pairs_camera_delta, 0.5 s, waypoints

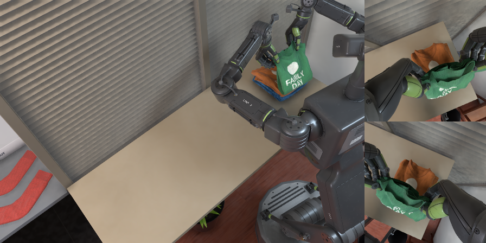R 528 -340 1562, 20 97 14, -42 -5 91, 3, tips 16 39 124, 22 56 125, 5 56 125, -12 51 122, -27 52 109. L 426 -273 1520, 72 58 37, 42 6 -91, 1, tips 15 -40 123, 19 -58 125, 4 -55 125, -13 -51 122, -28 -52 110. Base. Camera 1290, -12 -60 -79

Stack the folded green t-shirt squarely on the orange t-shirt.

R: position x=-28 y=-1 z=+64 rotation rx=-4.2 ry=+3.3 rz=-1.9 grip=-3 thumb thumb_x=+2 thumb_y=+27 thumb_z=-13 index index_x=-2 index_y=-15 index_z=-6 middle middle_x=+0 middle_y=-8 middle_z=-4 ring ring_x=+0 ring_y=+0 ring_z=+0 little little_x=+0 little_y=+0 little_z=+0 | L: position x=-28 y=-1 z=+64 rotation rx=-4.5 ry=+3.3 rz=-1.8 grip=-1 thumb thumb_x=+3 thumb_y=-25 thumb_z=-11 index index_x=+1 index_y=+16 index_z=-6 middle middle_x=+0 middle_y=+8 middle_z=-4 little little_x=+0 little_y=+0 little_z=+0 | base forward=+0 left=+0 turn_left=+0.0
